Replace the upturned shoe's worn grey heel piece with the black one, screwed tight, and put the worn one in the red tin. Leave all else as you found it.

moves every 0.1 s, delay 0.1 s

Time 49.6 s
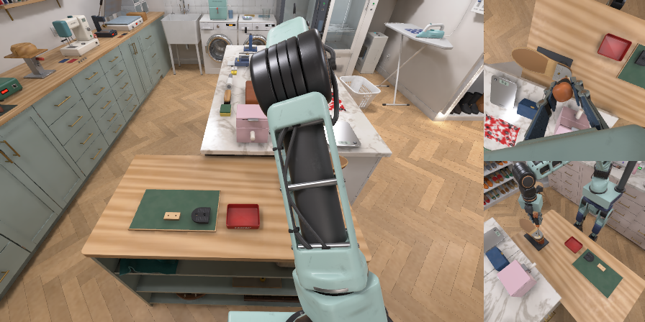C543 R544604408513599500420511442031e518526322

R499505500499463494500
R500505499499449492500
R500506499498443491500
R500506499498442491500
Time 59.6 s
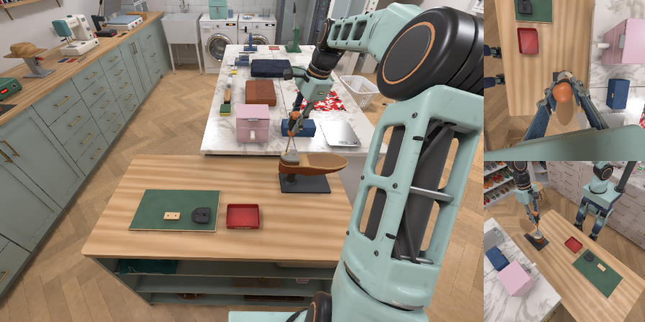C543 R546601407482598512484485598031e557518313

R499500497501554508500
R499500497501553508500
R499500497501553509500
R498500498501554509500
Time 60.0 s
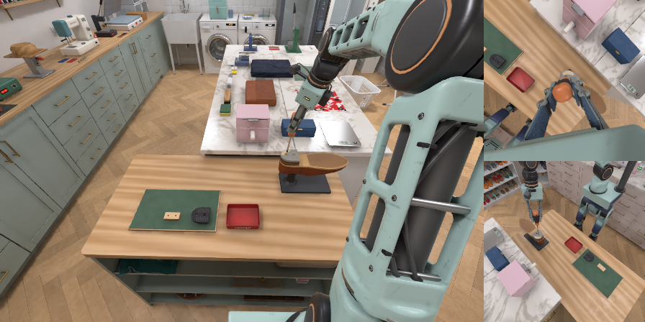C543 R546602405486595527562487577031e551510303

R497501499501552508500
R497500500501551508500
R497500500501550508500
R498500500501550508500
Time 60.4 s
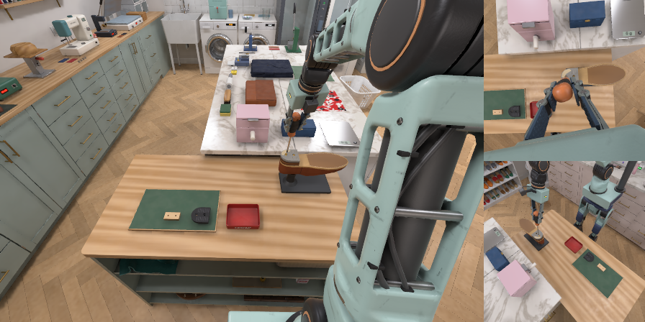C543 R545602405499594535599497510031e542507298

R498500501501551509500
R498500501501550509500
R498501502501552508500
R498500502501554508500
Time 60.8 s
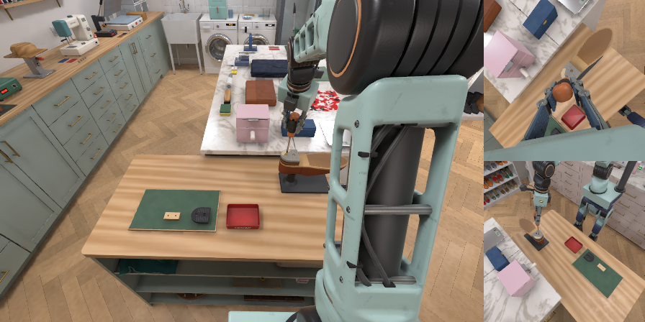C543 R544602405513594530578509438031e533507300

R498500502501555509500
R499500503502555509500
R501500503502553508500
R501500503501554509500
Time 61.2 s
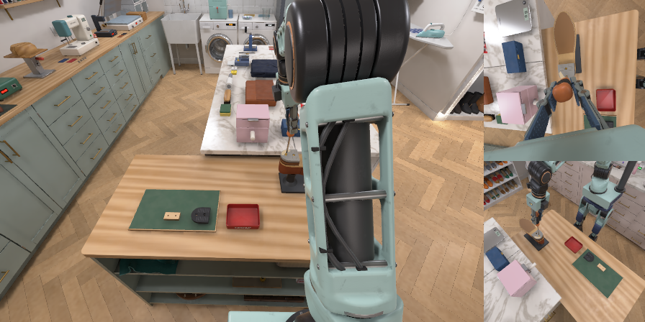C543 R543602406521596517506516401031e525513308

R501500503501554509500
R502501503501553508500
R502501502501543507500
R501500501501530505500
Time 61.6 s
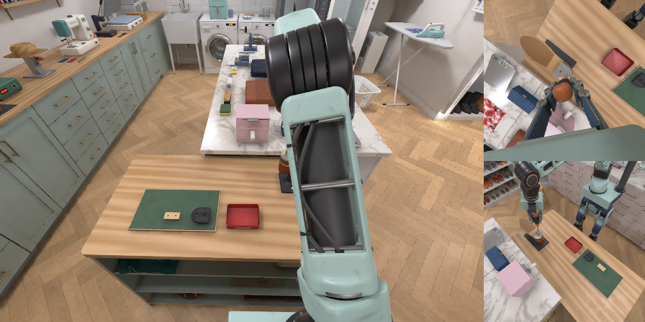C543 R544602408516599502433512427031e522522318

R501499500501515502500
hold
hold
R500500500500500500500
R500501500
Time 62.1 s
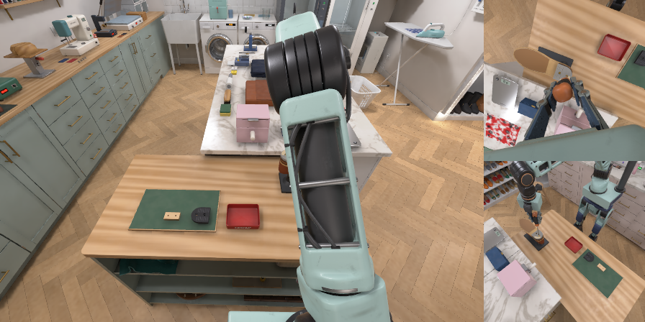C543 R544602408513599500419511442031e522524321

R500505500
R500509499
R499507499
R500505500500498499500
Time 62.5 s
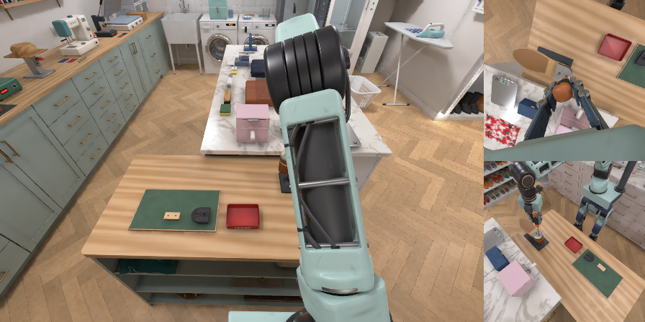C543 R544604408513599500419511442031e522524322

R500505500499490498500
R500505500499479497500
R499505500499463494500
R499505499499450492500
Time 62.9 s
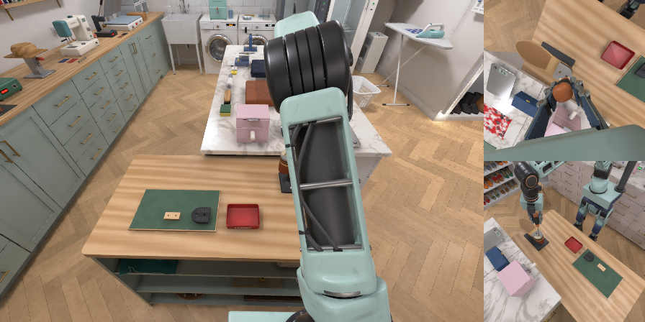C543 R544604408516599504435514425031e522523320

R500506499498444491500
R501506499498442491500
R501506499498440490500
R501506499498441490500
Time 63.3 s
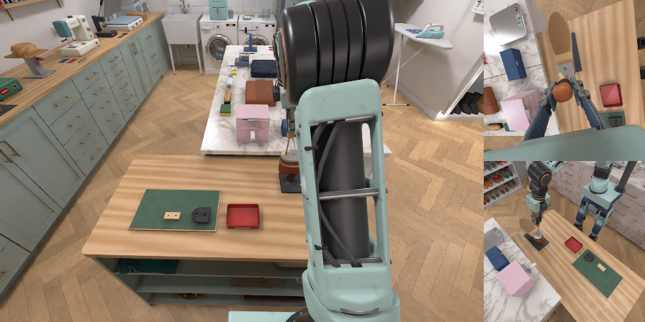C543 R543604407521596520515517403031e524514310

R502506499497442490500
R502506499497443491500
R503506499498442491500
R502505499498444490500
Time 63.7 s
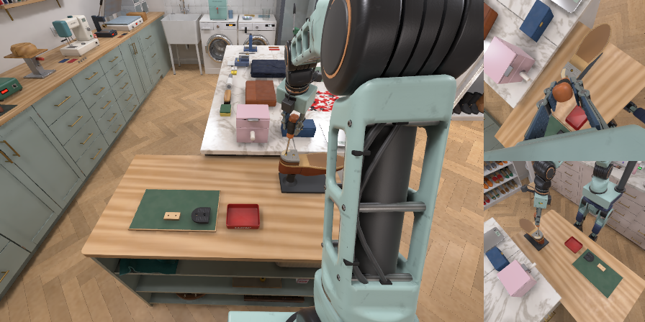C543 R544604406510594533586508449031e532508301

R502505500498446490500
R502505501497445490500
R503505501498444490500
R502505501498444490500
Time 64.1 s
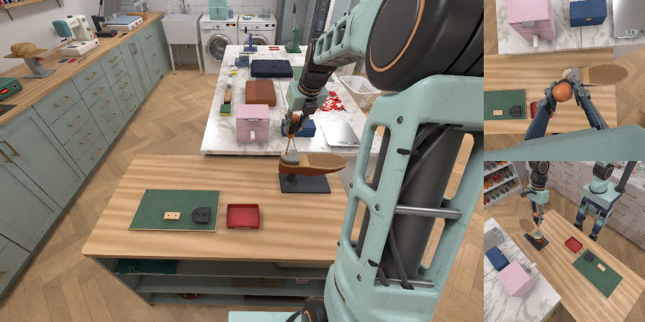C543 R545604406495594534596495529031e542507300

R502505502498443490500
R502504502499441490500
R502504502499441490500
R501504503499440490500
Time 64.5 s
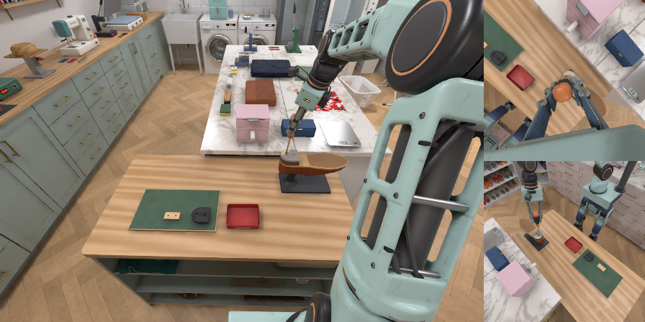C543 R545603406483596522539486591031e552512305

R500504503499442490500
R500504503500443491500
R500504502500451493500
R500504502499461495500
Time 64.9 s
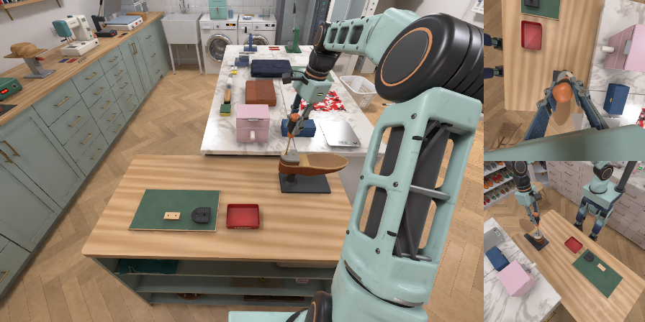C543 R546603407485599506455488588031e558520315

R500504502500478497500
R500505501500491499500
hold
hold
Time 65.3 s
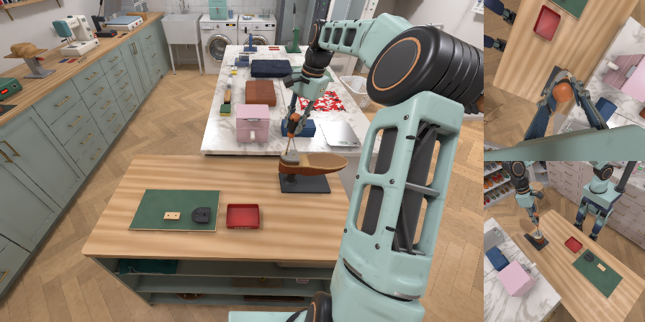C543 R545603408488599502432490572031e558524319

R500498501
R499492501500502500500
R500491500500509501500
R501495498501518503500
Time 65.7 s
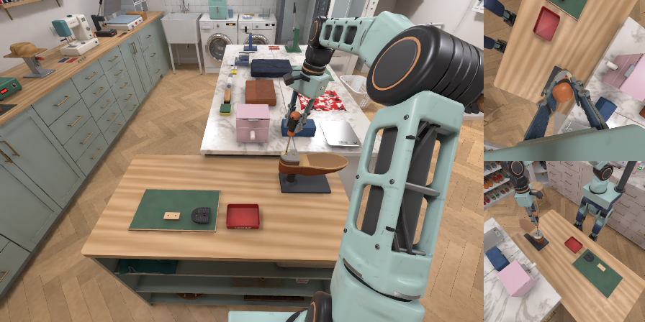C543 R545601407488599502434490575031e558524319

R501499498501532506500
R501500498501546508500
R501500497501553508500
R501500497501554508500
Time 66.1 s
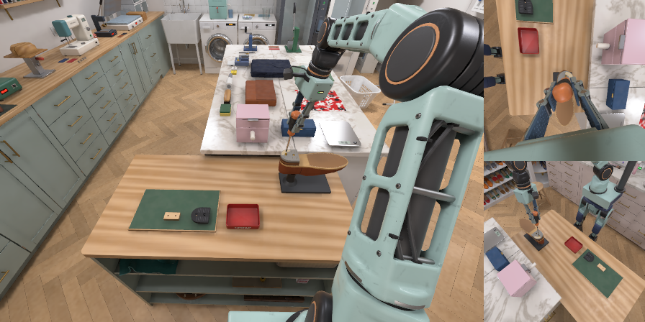C543 R546601407482598511483486598031e558519313

R500500497501555509500
R499500497501554509500
R498500498501554508500
R497500498501553508500
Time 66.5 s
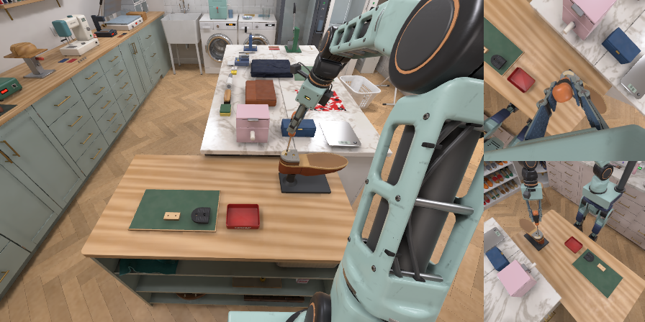C543 R546601405486595527563487577031e552511303

R497501499501552508500
R498500499501552509500
R498500500501549508500
R498500500501549508500
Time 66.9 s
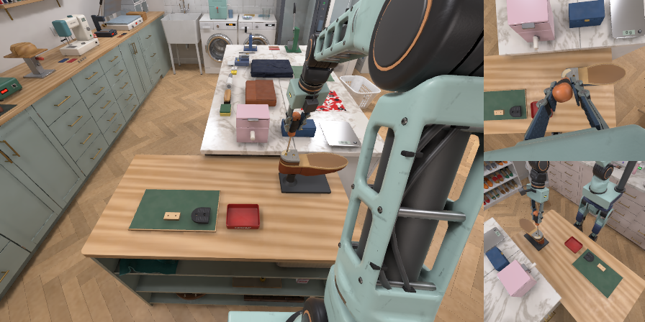C543 R545601405499594535600498510031e542507298

R497500501501551509500
R497500501501550508500
R498501502501553509500
R498500503501553509500
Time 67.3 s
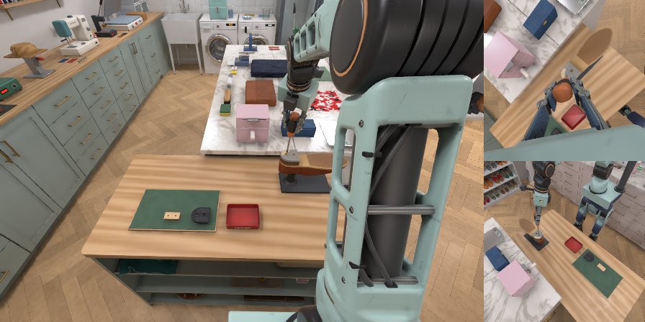C543 R544602405513594531578509438031e534507300

R499500502501554508500
R500500502501555508500
R500500503502554509500
R501500503502554509500
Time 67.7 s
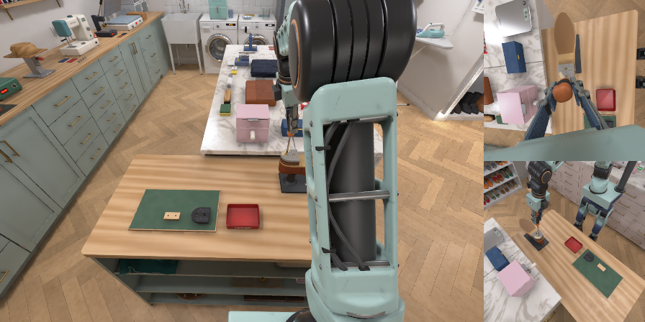C543 R543602406521596517506516401031e526513308

R502500503501555509500
R501501503501551508500
R502501502501543506500
R501500500501529504500
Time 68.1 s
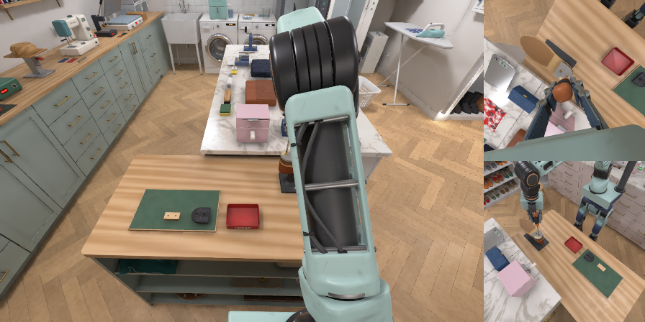C543 R544602407516599502433513427031e523521318

R501499500501516503500
hold
hold
hold
